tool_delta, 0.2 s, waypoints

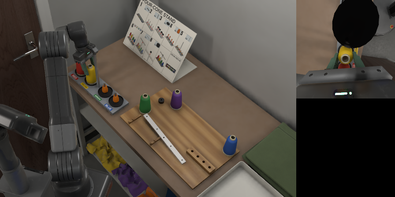R -262 1373 1354, 16 98 -12, -59 0 -81, 45. Base. Camera 1469, 1 76 65, 100 -1 0

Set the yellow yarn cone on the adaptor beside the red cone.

R500500501500500500518 B500500500
